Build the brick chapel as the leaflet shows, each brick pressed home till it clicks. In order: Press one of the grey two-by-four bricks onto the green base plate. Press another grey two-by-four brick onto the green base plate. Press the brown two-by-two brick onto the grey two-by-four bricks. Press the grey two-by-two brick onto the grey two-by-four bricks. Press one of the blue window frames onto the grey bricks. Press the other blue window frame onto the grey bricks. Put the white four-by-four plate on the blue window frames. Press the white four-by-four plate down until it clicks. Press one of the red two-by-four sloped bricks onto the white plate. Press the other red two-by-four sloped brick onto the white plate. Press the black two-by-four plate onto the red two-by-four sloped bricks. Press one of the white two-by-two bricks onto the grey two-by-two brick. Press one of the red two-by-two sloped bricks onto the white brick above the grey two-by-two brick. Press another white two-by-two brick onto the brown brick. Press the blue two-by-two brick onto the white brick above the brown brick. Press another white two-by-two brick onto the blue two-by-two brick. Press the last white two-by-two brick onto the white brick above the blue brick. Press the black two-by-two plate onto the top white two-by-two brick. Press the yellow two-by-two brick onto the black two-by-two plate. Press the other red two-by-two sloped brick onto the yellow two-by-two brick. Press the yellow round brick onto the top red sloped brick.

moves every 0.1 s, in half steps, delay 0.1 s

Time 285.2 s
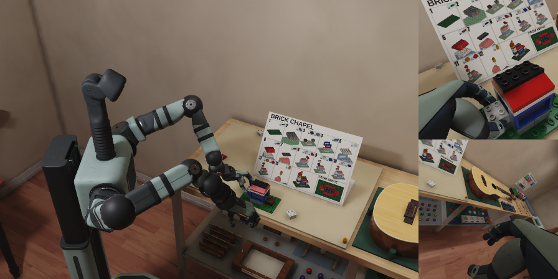C536 R520754488499600500600501509045t512510604i519568605m505568605r492534555e437705454 L537824606545585473448500414031t514484604i521440605m506440605r491464547e477731628

L478472527500510500500t499508500i500492500m499491500
L478472539502520502500t499504500m499495500r501501504
L479482547503528505500t499501500i499498500r501501504e453484586
L482492552503532505500t499499500r500501504
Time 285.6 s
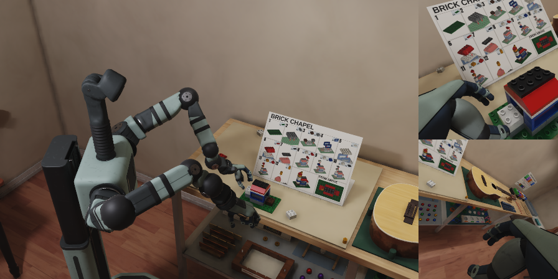C536 R520754488499600500600501509045t512510604i519568605m505568605r492534555e436705453 L533818612541586470440501420047t513491604i521432605m506431605r491465551e469725641

L483498556504534503500r500501503
L484498554504536503500
L484496552503536505500r500500501
L484496552503536505500
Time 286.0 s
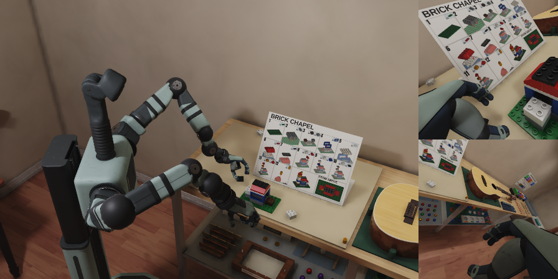C536 R520754489499600500600501509045t512510604i519568605m505568605r492534555e437705454 L529818623530588463421501438046t513490604i520432605m505431605r492466555e455726659

L484496552504538503500
L484498550504536503500
L486498553506536501500
L486496553506536501500
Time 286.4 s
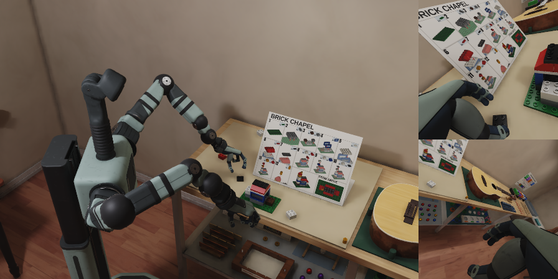C536 R520754489499600500600501509045t512510604i519568605m505568605r492534555e437705454 L525817635517589459407500463046t513490604i520432605m505431605r491466556e443729669

L484496550504536501500e468514522
L484498550504536501500e477516517
L484498552506536501500e489510508
L484496552506536501500e497506504
